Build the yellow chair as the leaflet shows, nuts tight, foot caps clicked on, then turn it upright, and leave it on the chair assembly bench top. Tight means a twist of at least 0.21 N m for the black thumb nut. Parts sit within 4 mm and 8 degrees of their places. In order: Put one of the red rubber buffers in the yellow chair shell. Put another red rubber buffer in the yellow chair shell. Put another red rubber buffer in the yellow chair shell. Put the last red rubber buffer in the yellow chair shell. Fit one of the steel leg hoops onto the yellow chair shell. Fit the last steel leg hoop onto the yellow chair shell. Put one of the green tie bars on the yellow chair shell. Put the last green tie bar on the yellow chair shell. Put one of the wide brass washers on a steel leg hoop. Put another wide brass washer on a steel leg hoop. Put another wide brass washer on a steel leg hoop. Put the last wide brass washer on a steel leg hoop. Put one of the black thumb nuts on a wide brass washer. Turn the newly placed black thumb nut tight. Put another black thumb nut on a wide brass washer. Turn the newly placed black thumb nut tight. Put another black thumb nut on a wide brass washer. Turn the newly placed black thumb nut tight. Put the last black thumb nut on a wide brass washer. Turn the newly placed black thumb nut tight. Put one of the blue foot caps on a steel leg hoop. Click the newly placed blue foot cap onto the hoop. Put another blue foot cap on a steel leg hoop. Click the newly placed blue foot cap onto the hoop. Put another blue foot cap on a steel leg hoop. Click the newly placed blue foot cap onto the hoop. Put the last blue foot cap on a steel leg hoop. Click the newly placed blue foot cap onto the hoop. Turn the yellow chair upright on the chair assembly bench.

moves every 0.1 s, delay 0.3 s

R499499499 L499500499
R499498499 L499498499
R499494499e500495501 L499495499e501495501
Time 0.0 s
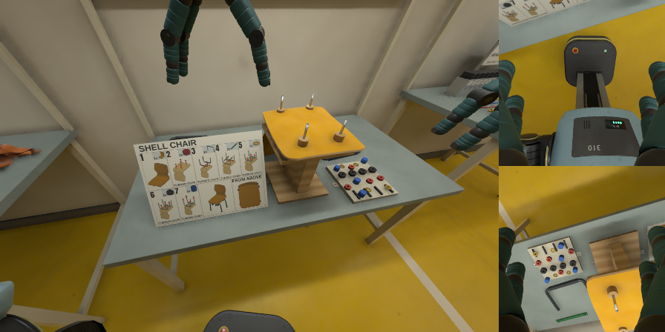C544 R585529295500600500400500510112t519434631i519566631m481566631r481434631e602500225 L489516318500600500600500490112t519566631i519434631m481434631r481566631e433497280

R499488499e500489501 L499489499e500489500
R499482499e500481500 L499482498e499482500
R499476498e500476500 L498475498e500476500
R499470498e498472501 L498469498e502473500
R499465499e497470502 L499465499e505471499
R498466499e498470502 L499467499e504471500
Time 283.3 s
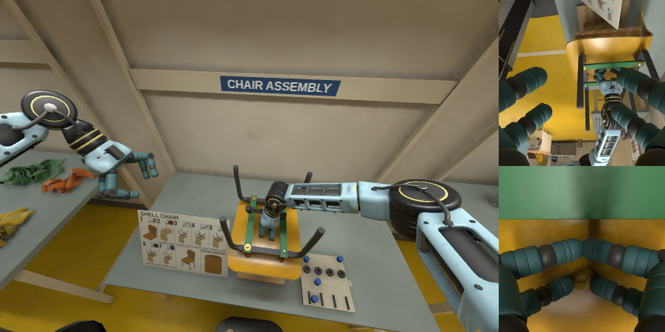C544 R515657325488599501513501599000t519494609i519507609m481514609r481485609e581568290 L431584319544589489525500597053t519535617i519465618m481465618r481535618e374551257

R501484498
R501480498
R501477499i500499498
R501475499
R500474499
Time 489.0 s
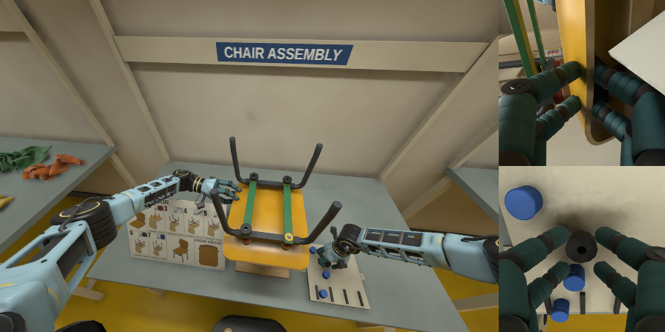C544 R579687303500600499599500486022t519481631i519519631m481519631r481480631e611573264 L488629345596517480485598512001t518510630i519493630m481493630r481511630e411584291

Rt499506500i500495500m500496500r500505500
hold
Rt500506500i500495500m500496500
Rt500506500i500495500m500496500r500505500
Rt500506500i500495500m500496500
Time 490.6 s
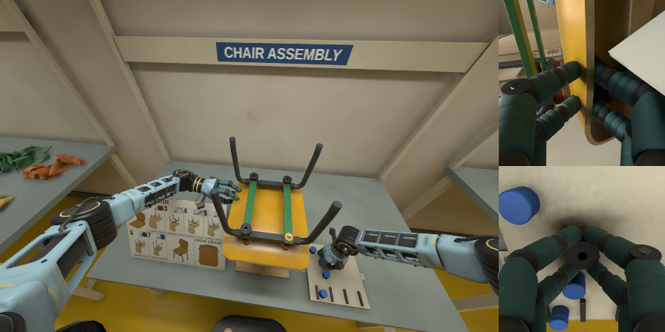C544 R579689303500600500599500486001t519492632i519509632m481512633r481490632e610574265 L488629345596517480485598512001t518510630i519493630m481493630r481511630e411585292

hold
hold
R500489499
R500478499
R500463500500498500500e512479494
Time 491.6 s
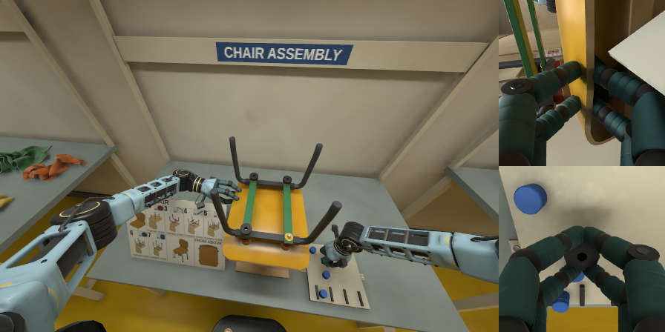C544 R579680303500600500599500488000t520497630i519506631m481508631r481492631e614569263 L487629345596517480485598512001t518510630i519493630m481493630r481511630e411585291

R497426519499462500500
R494426518499462500500
R489425515499463500500
R485425512499464500500e500476500
R481425509499465500500e498474503
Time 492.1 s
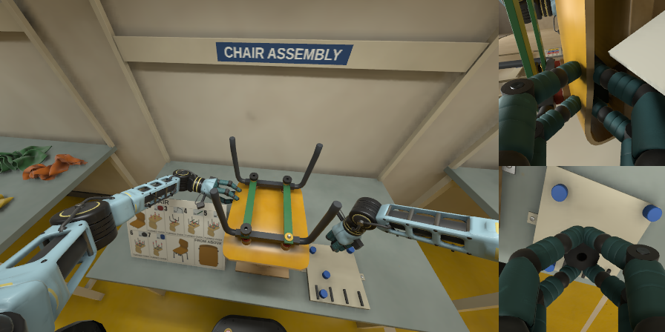C544 R579656308500600501598500521000t520497630i519506631m481508631r481492631e619557257 L487629345596517480485598512001t518510630i519493630m481493630r481511630e411585292

R479426508500465500500
R475428507500465499500
R470430507500464499500
R460437507499462500500
R450446507499460500500
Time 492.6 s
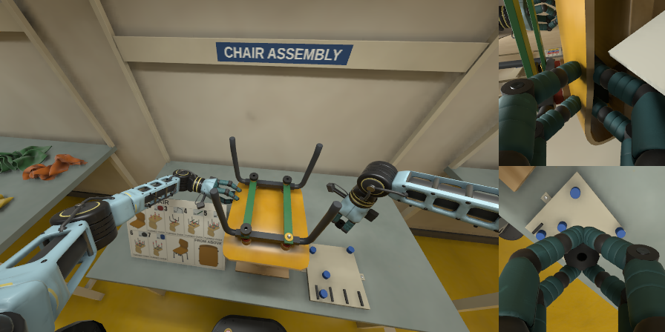C544 R575627314500600500576500565000t520497630i519506631m481508631r481492631e620548256 L487629345596517480485598512001t518510630i519493630m481493630r481511630e411585291

R439460507499458500500
R431474506499458500500e461480544
R426487503500459500500
R426496498500460501500
R434504484500459501500
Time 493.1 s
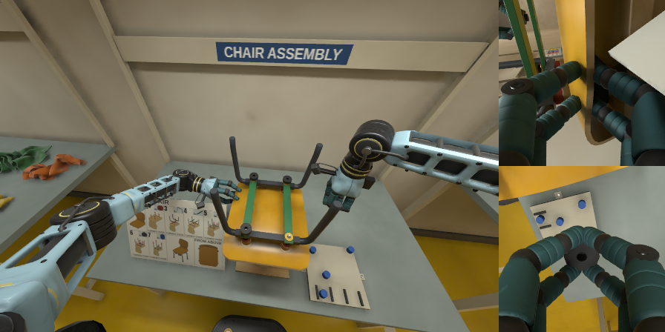C544 R558601318500600500530500595000t520497630i519506631m481508631r481492631e613539265 L487629345596517480485598512001t518510630i519493630m481493630r481511630e411584291

R446510469500460501500
R464512462500466501500
R481512462500475501500
R492508473
R498504485500493501500
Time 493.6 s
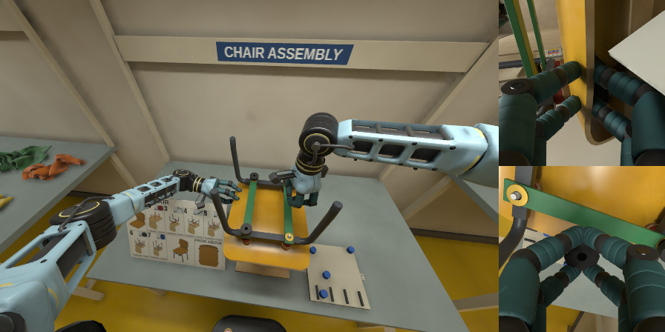C544 R534599317501600500480500598000t520497630i519506631m481508631r481492631e598535280 L488629345596517480485598512001t518510630i519493630m481493630r481511630e411584291

hold
hold
hold
R501501490
R501503482
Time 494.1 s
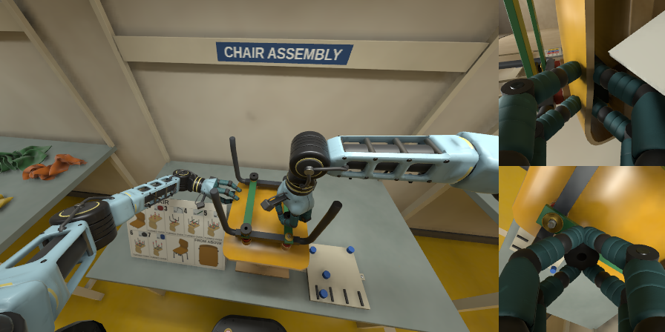C544 R526602307500600500454500589000t520497630i519506631m481508631r481492631e597537281 L488629345596517480485598512001t518510630i519493630m481493630r481511630e411584291

R501504475e505498496
R501504474
R501505479
R501505486499500500500
R501506493
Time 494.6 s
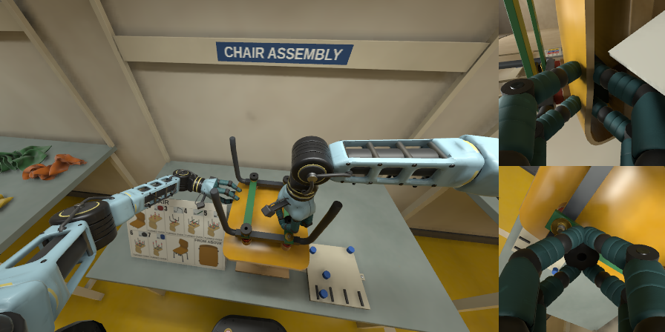C544 R526603304500600500453500588000t520497630i519506631m481508631r481492631e599537280 L488629345596517480485598512001t518510630i519493630m481493630r481511630e411584291

R500506497
R500506498
R500506498
R501507498
R501507498
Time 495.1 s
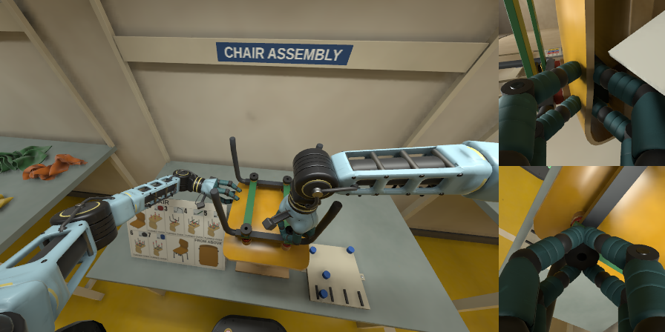C544 R526605298500600500453500588000t520497630i519506631m481508631r481492631e600537279 L488629345596517480485598512001t518510630i519493630m481493630r481511630e411585291

hold
R500503499
hold
hold
R500501499500508500500t499514492i500476486m500477487r500524486
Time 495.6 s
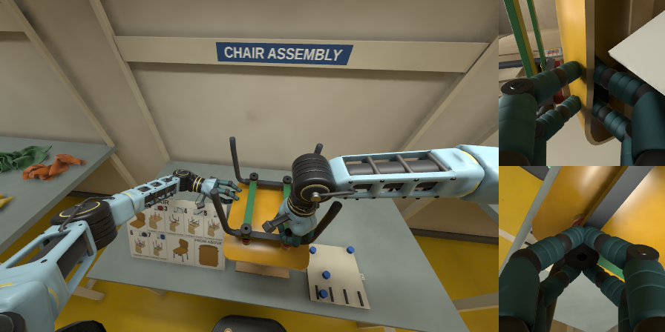C544 R526608298500600500453500588000t520497630i519506631m481508631r481492631e599538280 L488629345596517480485598512001t518510630i519493630m481493630r481511630e411584291

R500501499500519500500t498522486i500465474m500466476r500535475
R500501499500536500500t498525483i500462469m500462471r500539470
R500501499500550500500i500462469m500463471r500539470e498496500
R500501499500560500500m500464471
R500500499500565500500r500537470
R500500499500567500500i500462468
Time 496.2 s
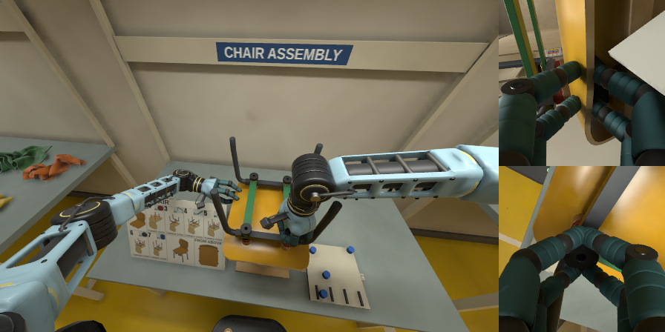C544 R526608298500600500463500593000t520498630i519505631m481506630r481493631e599538280 L488629345596517480485598512001t518510630i519493630m481493630r481511630e411585292

R500500499500566500500
R499500499500556500500e497496501
R499500499500543500500i500462469m500466472r500537471
R499500499500526500500t498515490i500471480m500475482r500528481
Rt498499498i500493494m500495495r500508494
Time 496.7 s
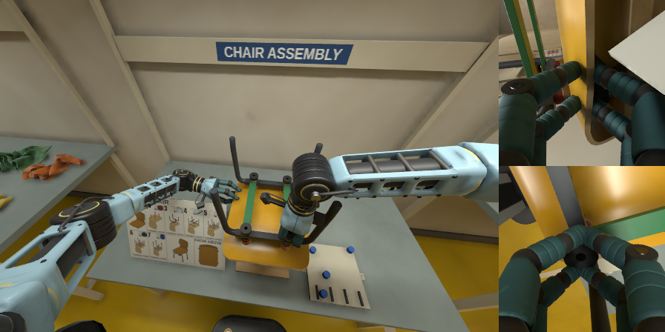C544 R527608298500600500542500591000t521499629i519505631m481504630r481494630e599537280 L487629345596517480485598512001t518510630i519493630m481493630r481511630e411584292

Rt498486502i500509500m500510501r500492500
Rt498485502i500512500m500512501r500490500
Rt498485502i500513501m500512502r500489501
Ri500512501m500513502r500490501
Rt499499501i500507501m500510502r500497501
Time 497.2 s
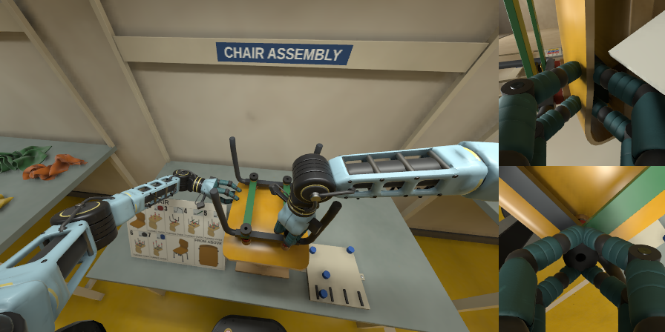C544 R527608298500600500579500562000t520495629i519507630m481507629r481492630e599536280 L488629345596517480485598512001t518510630i519493630m481493630r481511630e411585292

R500500499501499500500t500502500i500500501m500503500r500501500
R500500498501492500500i500497500m500498500
R501500498500482500500m500496500r500502500
R501499498500465500500t500501500
R501499499500450500500m500498500
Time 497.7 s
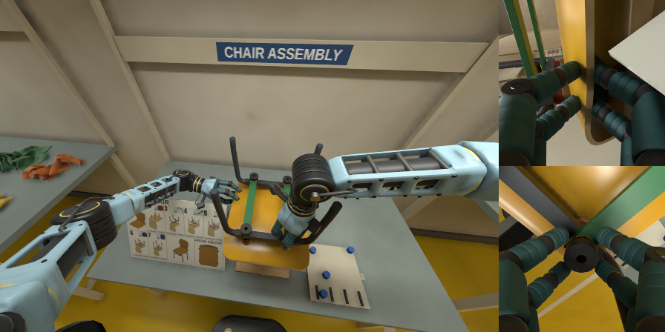C544 R526608298500600500579501561022t518481631i519520631m481521631r481481631e599536280 L488629345596517480485598512001t518510630i519493630m481493630r481511630e411585291

R500499499500440500500e500503501
R500500499500435500500 Li499532479m499533477
R500500499500434500500
R500500499500435500500t500505500i500495500m500494500r500505500
R500500499500445500500e500502501
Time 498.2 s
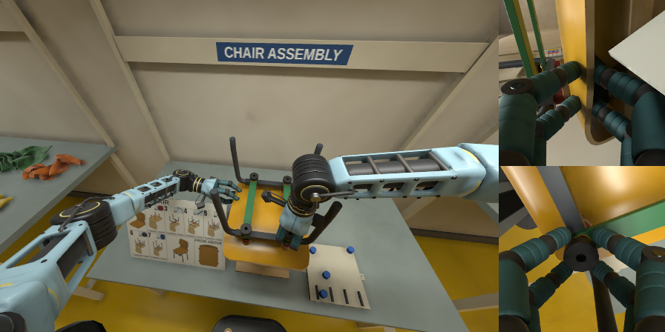C544 R527608298500600500542500591017t519483631i519517631m481517631r481483631e599537280 L488629345596517480485598512001t518510630i519493630m481493630r481511630e411585291

R500499499500459500500t500505500m500495500r500505500
R501500499500483500500t500503499i500495498m500495498r500506498
R501499499500506500500t500508496i500486493m500485492r500517492 Li499532479m499534476
R501500499501530500500t500513493i500478489m500478488r500525487
R500499499501548500500t500511494i500482491m500482491r500521489
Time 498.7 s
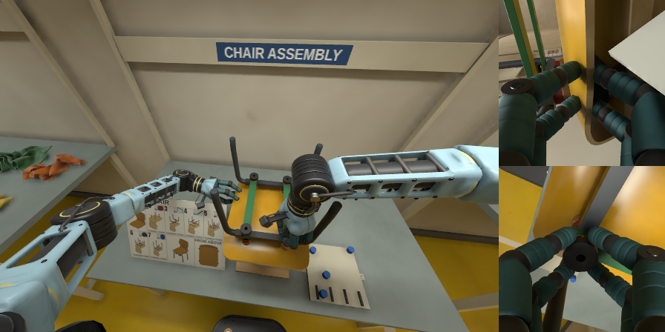C544 R526609298500600500468500595009t519488631i519513631m481513631r481486631e599538280 L488629345596517480485598512001t518510630i519493630m481493630r481511630e411585292

R500498499501560500500i500484492m500484492r500519490e498496500
R500498499500565500500t499511496i500483492m500483492r500521490 Li499532479m499533477
R500498499500567500500t499511495i500482491m500482491r500522488
R500498499500565500500t499508497i500486494m500486494r500517492e499494499
R500498499500555500500t500503499i500495498m500495498r500506498
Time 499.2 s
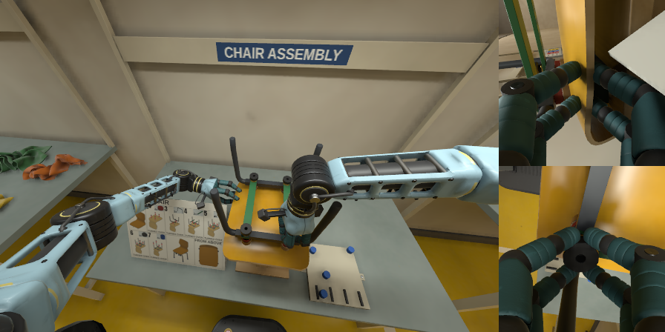C544 R527609298500600500499500600002t519491629i519509629m481508629r481489630e599538280 L488629345596517480485598512001t518510630i519493630m481493630r481511630e411585291

R500498499500540500500t500499500i500501500m500501500r500499500
R500499499500517500500t500497500i500503500m500503500r500497500
R500499499501495500500t500498499m500502499
R500499499501470500500
R500499498500452500500
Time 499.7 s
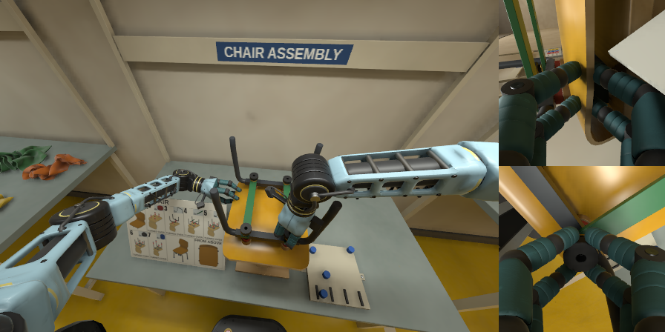C544 R527608298500600500568500573004t519490630i519510630m481509630r481488631e599536280 L488629345596517480485598512001t518510630i519493630m481493630r481511630e411584291

R500500498500440500500r500501499e500503501
R500500499500435500500
R500500499500434500500
R500500499500435500500t499501502i500498501m500500502r500503501
R500500499500445500500
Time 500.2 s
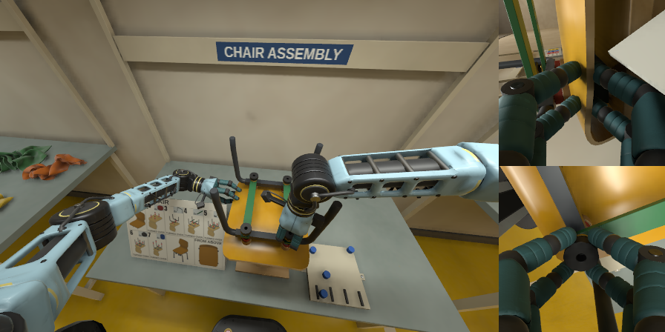C544 R527608298500600500543500590009t519488629i519513630m481511629r481485631e599537280 L488629345596517480485598512001t518510630i519493630m481493630r481511630e411584291

R500500499500459500500r500503501
R500500499500483500500t500504498i500492497m500493498r500508497
R500501499500505500500t500514493i500478489m500479489r500523488e500497500
R500501499500530500500t500518491i500473485m500474485r500528484
R500500498500548500500t499514494i500480489m500480489r500522488
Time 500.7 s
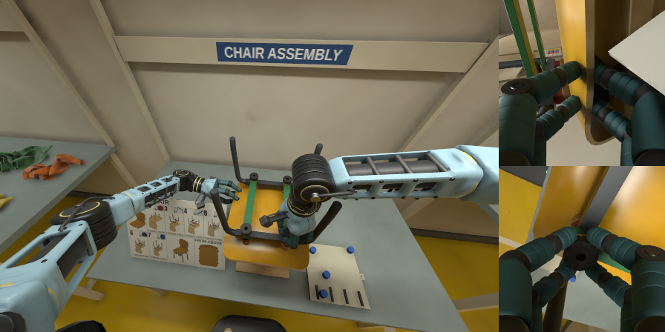C544 R526608298500600500464500593007t519488631i519512631m481510631r481487631e599539280 L488629345596517480485598512001t518510630i519493630m481493630r481511630e411585292

R500499498500560500500t499510496i500485492m500484492r500517491
R500499498500565500500t499507497i500488494m500488494r500514493
R500499498500567500500t499506498i500490495m500490495r500512495e498495500
R500499498500565500500t499505498i500491496m500491496r500510496
R500499498500555500500t499502499i500495498m500495498r500506497
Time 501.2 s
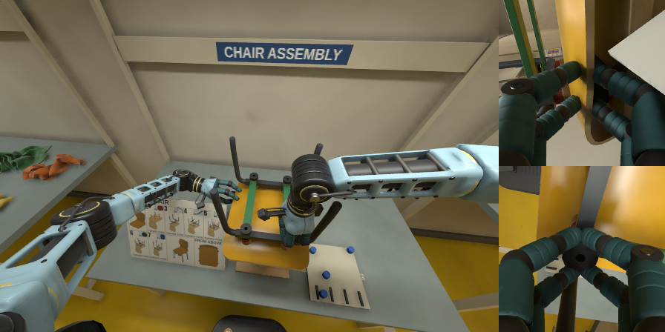C544 R526609298500600500499500600000t519493629i519506629m481506629r481492630e599538280 L488629345596517480485598512001t518510630i519493630m481493630r481511630e411584291

R500499499500542500500t499496500i500503500m500503500r500499499
R499499499501526500500t499492501i500509501m500509501r500493501
Rt499492501i500509501m500509501r500492501
Rt499493502i500510502m500510502r500492502
R500500499500501500500i500506501m500507501r500493501
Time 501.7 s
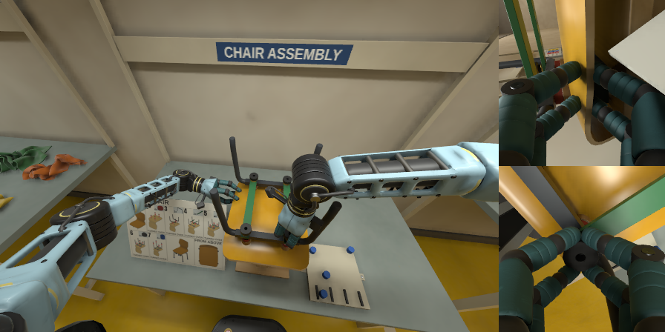C544 R527609298500600499572500570001t519491630i519508630m481508630r481490630e599536280 L488629345596517480485598512001t518510630i519493630m481493630r481511630e411585291

Rt500499501i500501501m500502501
Rt500501500i500499500m500499500r500499500
Rr500502500
hold
R501499498
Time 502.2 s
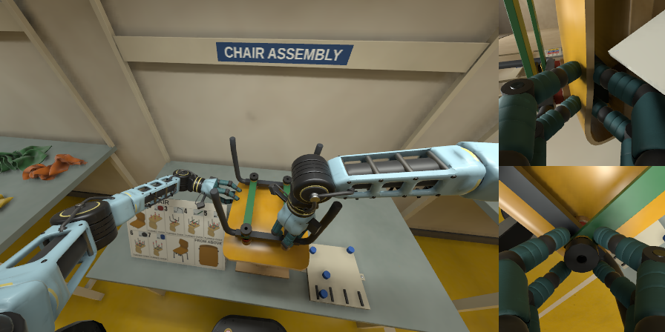C544 R526609298500600500579500561019t518482632i519518631m481518631r481481631e599536280 L488629345596517480485598512001t518510630i519493630m481493630r481511630e411585291

hold
hold
R501500498
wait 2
R500500498500492500500
R500499499500481500500
R500499499500464500500
R500499499500450500500e501500500
R501500498500440500500
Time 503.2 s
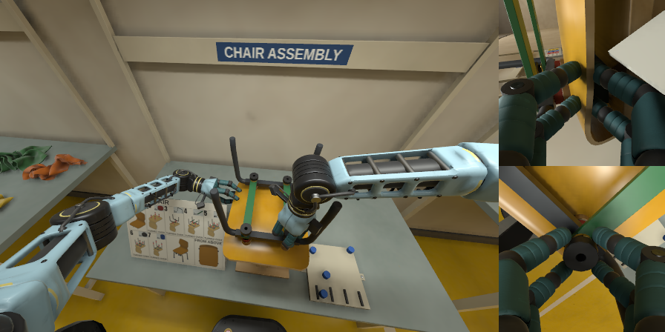C544 R527609298500600500579500561017t518483631i519517631m481517631r481483631e599536279 L488629345596517480485598512001t518510630i519493630m481493630r481511630e411585291

R501500498500435500500
R500500498500434500500
R500500499500435500500t500506500i500495500m500495500r500506500
R500500499500445500500
R500499499500459500500i500495500m500495500e501500500
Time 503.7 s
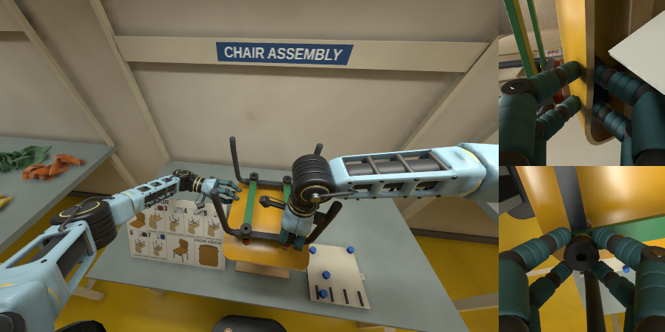C544 R527608298500600500534500594017t518483631i519517631m481517631r481483631e599537280 L488629345596517480485598512001t518510630i519493630m481493630r481511630e411584291

R501499499500483500500t500502498i500497498m500497498r500503498
R501500499500506500500t500505497i500492496m500493496r500509495
R501500499500530500500t500506497i500489495m500490495r500512494
R500499499500548500500t500509496i500486493m500487494r500514493
R500499499500560500500t500511495i500483492m500483492r500517492
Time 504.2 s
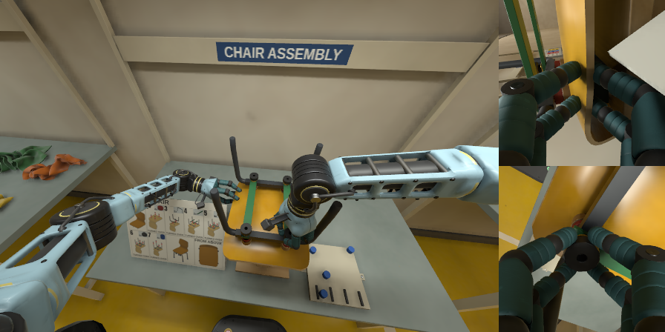C544 R527608298500600500459500591008t518489631i519513631m481512631r481487631e600538280 L488629345596517480485598512001t518510630i519493630m481493630r481511630e411584291

R500498499501565500500t500514494i500480490m500480490r500520490e499496500
R501498499501567500500t500514493i500479489m500479489r500522489
R501498499501565500500t500511495i500484492m500484492r500517492e499493499
R500498499500555500500t500503499i500494498m500495498r500506498
R500498499500541500500t500498500i500501500m500502500r500499500
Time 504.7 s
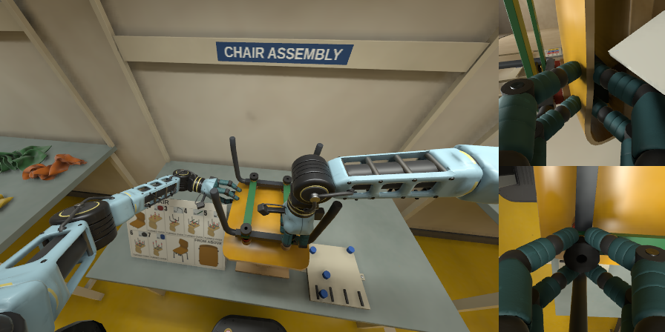C544 R527609298500600499517501599004t519490630i519510629m481509629r481490630e599538280 L488629345596517480485598512001t518510630i519493630m481493630r481511630e411584291

R500498499500517500500t499497500i500503500m500503500r500497500
R500499499500495500500
R500499498500470500500t500499500
R500500498500452500500m500501500r500500499
R501500498500440500500e501503500
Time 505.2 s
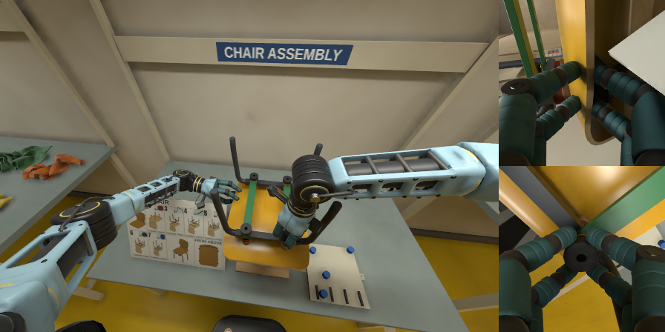C544 R527609298500600500575500566008t519487630i519512630m481512630r481488630e599536280 L488629345596517480485598512001t518510630i519493630m481493630r481511630e411585291

R501500499500435500500
R501500499500433500500
R500500499500435500500t499498501i500498501m500503501r500502501
R500500499500445500500e502501500
R500499499500460501500i500501501m500502501r500498501
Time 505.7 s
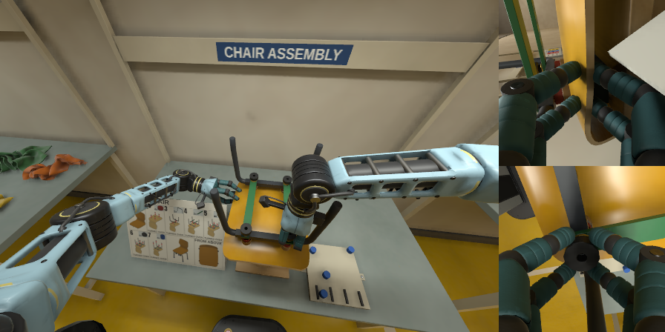C544 R527609298500600500526500597011t519487630i519514630m481513630r481487630e599537280 L488629345596517480485598512001t518510630i519493630m481493630r481511630e411584291

R500499498500483500500t500510496i500485493m500485494r500514494
R500499498500505500500t500521489i500470482m500469483r500529483
R501499499500530500500t500523488i500468480m500468480r500531480
R501499499500548500500t500514493i500477486m500478487r500523486
R501498498500560500500t500512495i500480488m500480489r500521488
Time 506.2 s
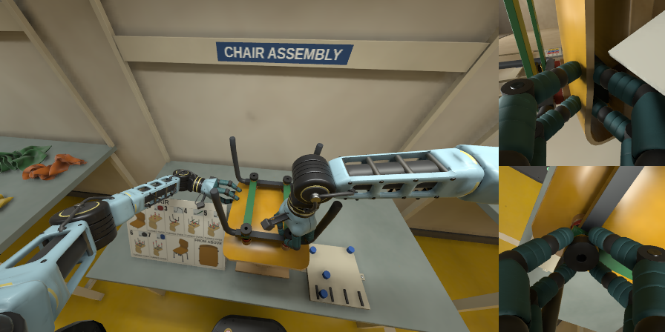C544 R527609298500600500459500591009t518487630i519512630m481513630r481489630e600538280 L488629345596517480485598512001t518510630i519493630m481493630r481511630e411584291

R501498498500565500500t499513494i500478487m500479488r500522487e500495499
R500498498501567500500t499514493i500477486m500477486r500524485
R500498498501565500500t499513493m500478486r500523485
R500498498500555500500t499508496i500484491m500485492r500517491
R500498498500540500500t499498501i500498499m500499499r500502499
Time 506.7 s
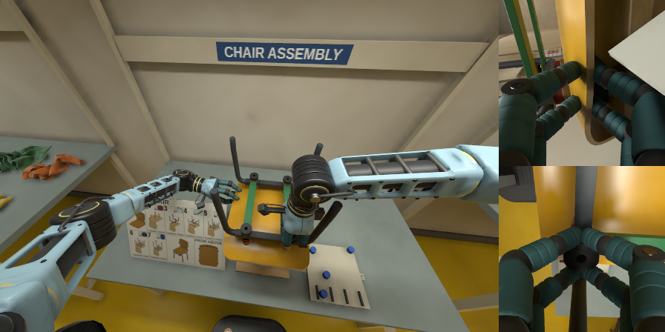C544 R527609298500600500508500600000t520494628i519506628m481506628r481493628e599538280 L488629345596517480485598512001t518510630i519493630m481493631r481511630e411584291

R500498498500517500500t499490503i500509502m500509503r500492502
R500499499500495500500t499490503i500510503m500510503r500491503
R500499499500470500500t499490502i500510502m500510502r500490502e501499500
R501500499500452500500i500508502m500509502
R501500499500440500500t500499500i500503500r500498500
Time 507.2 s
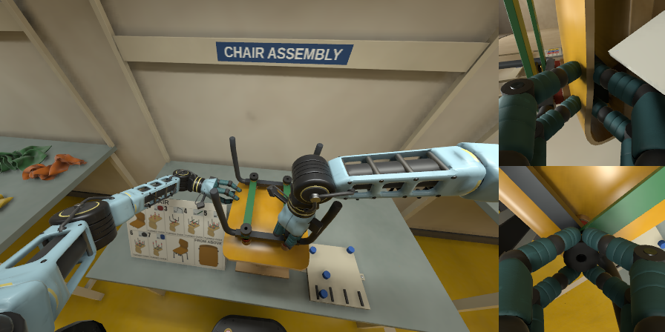C544 R527609298500600500574500567000t519492629i519508629m481508629r481491629e599536279 L488629345596517480485598512001t518510630i519493630m481493630r481511630e411584291

R501500498500435500500t500502500i500499500m500500501r500501500
R500500498500434500500m500498500
R500500499500435500500t500505500i500495500m500493499r500505500e500503501
R500500499500445501500t500505500i500495500m500493499r500505500
R500499499500459500500t500505500i500495500m500494500r500505500
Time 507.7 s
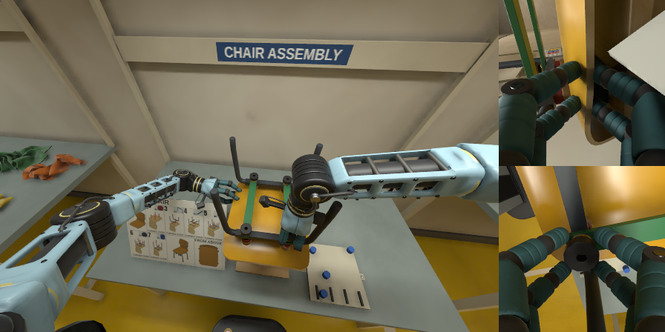C544 R527609298500600500526500597020t518482631i519518631m481519632r481482631e599537280 L488629345596517480485598512001t518510630i519493630m481493630r481511630e411585291

R501499499500483500500t500503499i500495498m500495498r500505498
R501499499500506500500t500507496i500487494m500488494r500513494
R501500499500530500500t500512494i500480490m500481490r500520490
R500499499500548500500t500511495i500482491m500484492r500518491e499496500
R500499498501560500500t500513494i500479489m500481490r500520489
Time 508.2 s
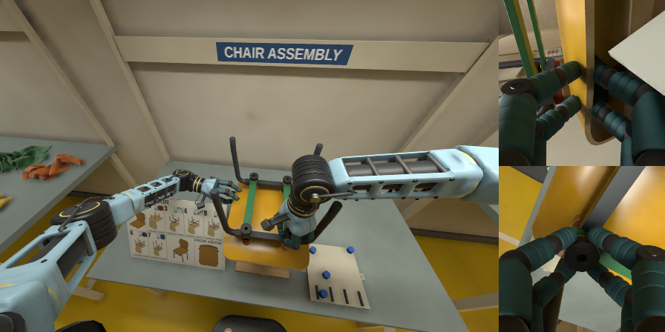C544 R527609298500600500459500591008t518488631i519513631m481512631r481487631e599538280 L488629345596517480485598512001t518510630i519493630m481493630r481511630e411585291

R500498498501565500500m500480490r500521489
R500498498501567500500
R500498499500565500500t500509496i500484492m500486493r500516492e498495500
R500498499500555500500t500503499i500494498m500495498r500505498
R500498499500542500500t500499500i500501500m500502500r500499500
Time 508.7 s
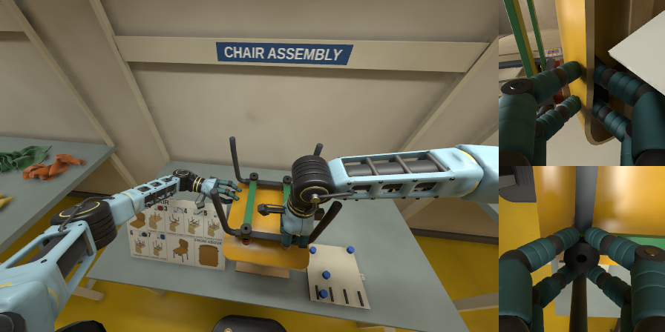C544 R527609298500600500508500600004t519490629i519510630m481509629r481490630e599537280 L488629345596517480485598512001t518510630i519493630m481493630r481511630e411584291

R500498499500525500500t500497500i500503500m500503500r500497500
R500499499500513500500
hold
hold
hold
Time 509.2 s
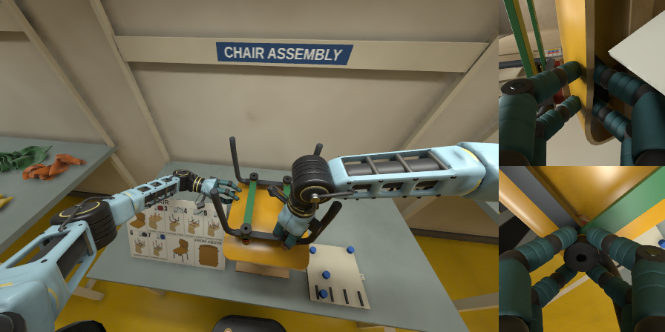C544 R527609298500600500576500564008t519488630i519512630m481511630r481488630e599536280 L488629345596517480485598512001t518510630i519493630m481493630r481511630e411584291

hold
R500499498500492500500m500500499
R500499498500481500500
R501500498500464500500
R501500499500450500500
R501500499500440500500e502503500
